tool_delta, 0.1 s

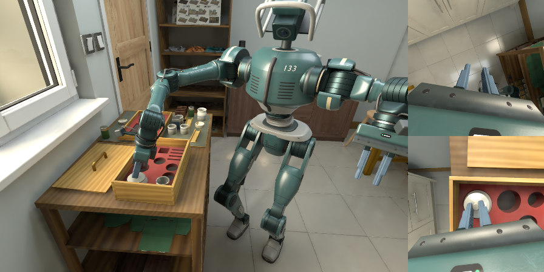R -232 495 623, -34 94 -5, -14 0 99, 14. L 401 347 427, -21 94 -27, -78 1 62, 26. Base. Camera 578, 1 49 87, 100 -1 0

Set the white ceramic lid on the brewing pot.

R500500501500500500494 L500500500 B500500500
